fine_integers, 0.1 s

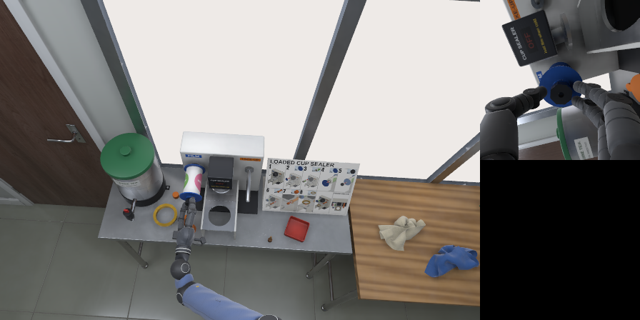R 816 -379 240, 100 0 -1, 0 36 -93, 46, tips 0 -35 177, 15 33 178, -15 33 178. Base. Camera 289 -586 1550, 50 1 -86, 5 -100 3
81576,-37868,24033,-9356,13674,-9356,4603,0,-3518,17674,1517,3329,17787,-1517,3342,17831,0,0,0

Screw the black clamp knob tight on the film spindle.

81578,-37855,24019,-9312,13701,-9318,4000,0,-3018,17674,1517,2829,17787,-1517,2842,17831,2,3,0
